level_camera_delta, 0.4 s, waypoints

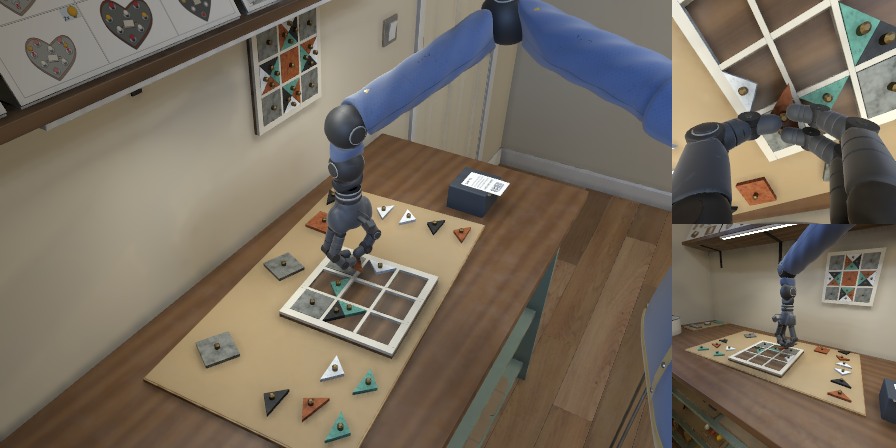R 35 941 1164, 6 100 2, -84 6 -54, 1, tips 0 -15 158, 15 12 161, -15 7 159. Base. Camera 1004, 0 58 81, 100 1 0

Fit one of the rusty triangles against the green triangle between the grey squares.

R439502450500479497499t500503498i500495497m500500500 B500500500
